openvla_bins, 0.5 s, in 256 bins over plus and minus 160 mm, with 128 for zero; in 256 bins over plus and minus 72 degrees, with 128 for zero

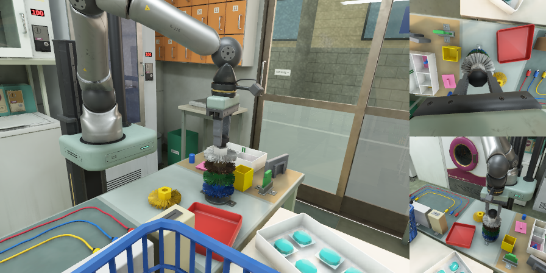R 46 7 670, -4 95 31, -46 26 -85, 41. Camera 399, 4 -95 -31

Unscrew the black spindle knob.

128 128 128 128 125 127 130
